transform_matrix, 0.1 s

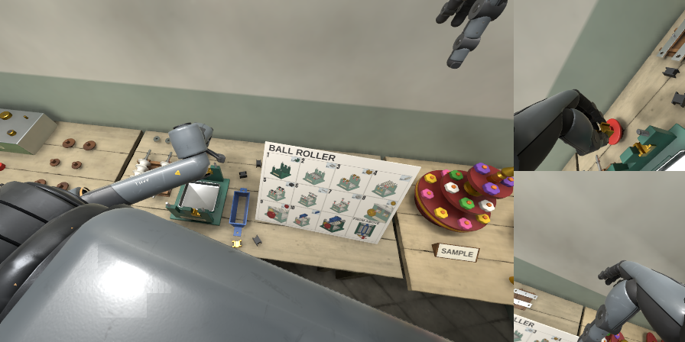R 522 -123 1379, 1 0 -100, 100 0 1, 96, tips 17 -13 122, 29 106 123, 6 107 125, -18 107 121. L 438 356 961, -5 31 -95, -98 -19 -1, 11, tips 16 -32 123, 25 -60 125, 6 -59 124, -14 -43 56. Base. Head 22 60. Camera 112 25 1548, 46 18 -87, 37 -93 0
right matrix: 0.000 1.000 0.005 0.522 1.000 0.000 0.001 -0.123 0.001 0.005 -1.000 1.379; gripper: 0.096; thumb: 0.017 -0.013 0.122; index: 0.029 0.106 0.123; middle: 0.006 0.107 0.125; ring: -0.018 0.107 0.121
left matrix: 0.180 -0.982 -0.051 0.438 -0.933 -0.187 0.307 0.356 -0.311 -0.008 -0.950 0.961; gripper: 0.011; thumb: 0.016 -0.032 0.123; index: 0.025 -0.060 0.125; middle: 0.006 -0.059 0.124; ring: -0.014 -0.043 0.056
base: 0.000 0.000 0.000
head: 0.379 1.051

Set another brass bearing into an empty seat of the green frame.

right matrix: 0.000 1.000 0.006 0.521 1.000 0.000 0.001 -0.123 0.001 0.006 -1.000 1.379
left matrix: 0.212 -0.975 -0.064 0.409 -0.924 -0.221 0.313 0.368 -0.319 -0.007 -0.948 0.960; gripper: 0.001; thumb: 0.020 -0.053 0.116; index: 0.024 -0.047 0.120; middle: 0.006 -0.052 0.121; ring: -0.013 -0.043 0.056
